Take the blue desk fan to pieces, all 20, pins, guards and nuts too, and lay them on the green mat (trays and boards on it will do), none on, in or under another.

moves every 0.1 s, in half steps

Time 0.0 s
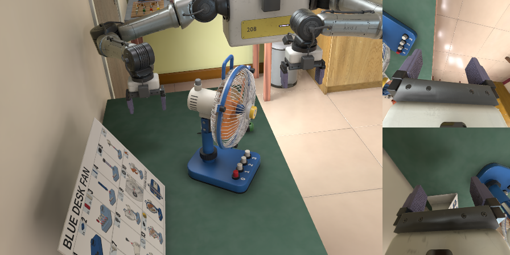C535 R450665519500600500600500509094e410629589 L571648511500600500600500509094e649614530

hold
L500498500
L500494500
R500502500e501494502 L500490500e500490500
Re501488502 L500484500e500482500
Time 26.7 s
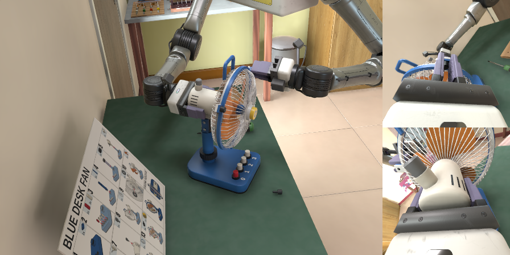C535 R500648491589508456456534417069e483641590 L534631507410493543516587548013e646642529

L538504483
L550504478
L557510479502500496500
L539536496513496479500
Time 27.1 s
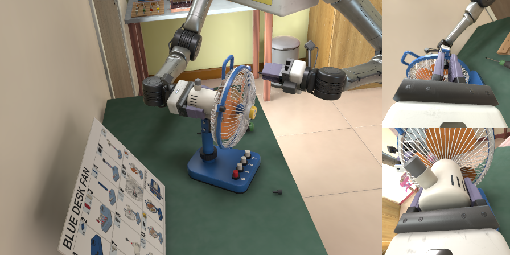C535 R500648491590507457457534416069e482641589 L542632504410493543516586548013e650639532

L520568514524492458500
L498596529530484448500
L480612530530478448500
L471620526531472450500
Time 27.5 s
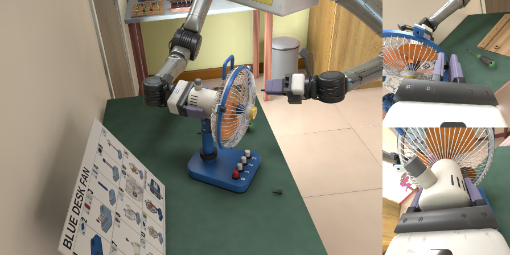C535 R500648491590506457457534416069e482641589 L543650508407515534535566566013e656632532

L473622518529470451500
L479620512529468454500
L482618508530468455500
L488614507528464456500e471536505
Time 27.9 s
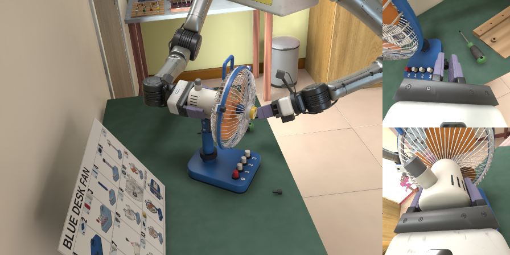C535 R500648491590506457457534416069e482641589 L538672511410537521537541584013e654632524

L491610505527462455500e459562565
L496602505527460455500e446574607
L498588504527460455500
L500568500520470466500
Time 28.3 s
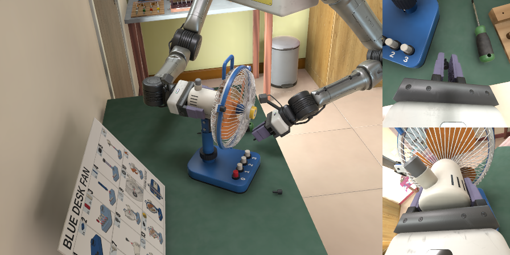C535 R500648491590506457457534416069e482641589 L536694512421561508521514597013e644646541

L502548499510484481515
L503526498502494492500
hold
hold
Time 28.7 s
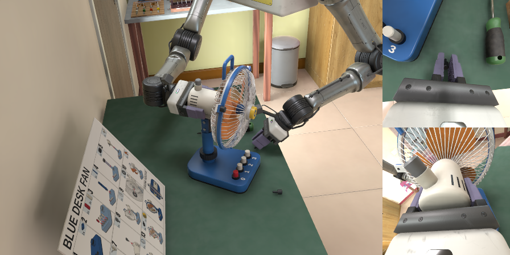C535 R500648491590506457457534416069e482641589 L537703512429570504511505599016e640649546

hold
hold
hold
hold
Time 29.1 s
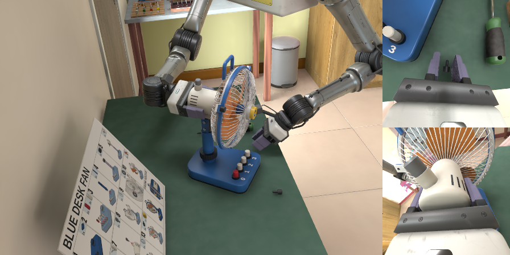C535 R500648491590506457457534416069e482641589 L536703512429570504511505599028e640649546

L517470493
L535444480498502501500
L546436451485518511503
L540442424471534521500
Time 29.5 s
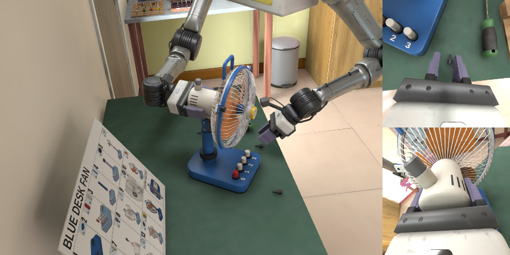C535 R500648491590507457457534416069e482641589 L541695509428570504512506599028e647643541

L521442405461540529500
L504440403456540532500
L486434404453538531500
L475430401453536531500e484486440
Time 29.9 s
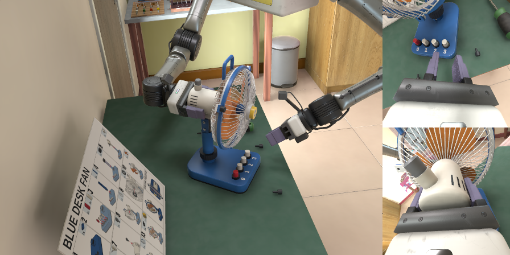C535 R500648491590507457457534416069e482641589 L544681488416554509536543583031e654628513

L467424402453534531500e469522474
L461422407452532532500
L458418411450530533500
L456414415448530534500
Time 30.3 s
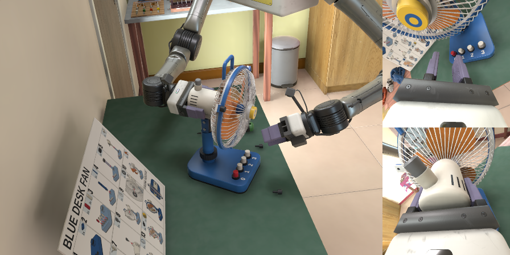C535 R500648491590506457457534416069e482641589 L536665468408537514539575553031e645634507

L454412420445530536500
L452408424442530540500
L450406434436532546500
L450406446430532552500
